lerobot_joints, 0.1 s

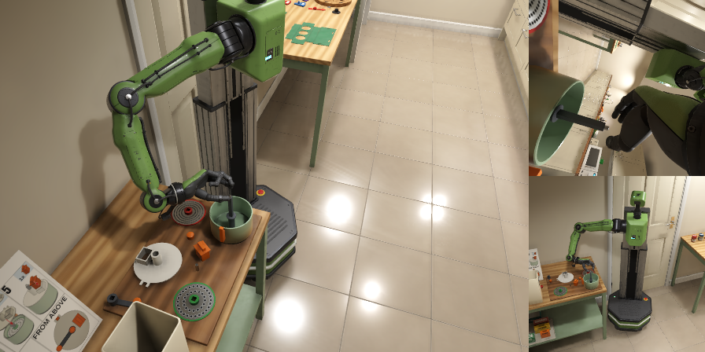R joints -52 79 81 84 -37, 289 -382 187, 80 56 -23, -54 83 15, 34, tips 15 22 125, 23 72 125, 6 71 125, -10 40 66. Torso joints 738. Base. Camera 909 -926 1035, -47 55 -69, 74 67 2
{"j1.pos": -51.8, "j2.pos": 78.6, "j3.pos": 80.6, "j4.pos": 83.9, "j5.pos": -37.2, "grip.pos": 36, "thumb_x.pos": 15.0, "thumb_y.pos": 22.0, "thumb_z.pos": 124.6, "index_x.pos": 23.5, "index_y.pos": 71.7, "index_z.pos": 125.3, "middle_x.pos": 6.2, "middle_y.pos": 71.3, "middle_z.pos": 125.3, "ring_x.pos": -9.7, "ring_y.pos": 40.2, "ring_z.pos": 65.6, "t1.pos": 737.8, "forward.pos": 0.0, "left.pos": 0.0, "turn_left.pos": 0.0}

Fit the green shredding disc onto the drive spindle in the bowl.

{"j1.pos": -45.8, "j2.pos": 76.5, "j3.pos": 77.3, "j4.pos": 88.1, "j5.pos": -30.4, "grip.pos": 43, "thumb_x.pos": 15.0, "thumb_y.pos": 15.5, "thumb_z.pos": 124.5, "index_x.pos": 23.5, "index_y.pos": 78.2, "index_z.pos": 125.2, "middle_x.pos": 6.2, "middle_y.pos": 78.3, "middle_z.pos": 125.3, "ring_x.pos": -9.8, "ring_y.pos": 40.8, "ring_z.pos": 65.1, "t1.pos": 737.8, "forward.pos": 0.0, "left.pos": 0.0, "turn_left.pos": 0.0}
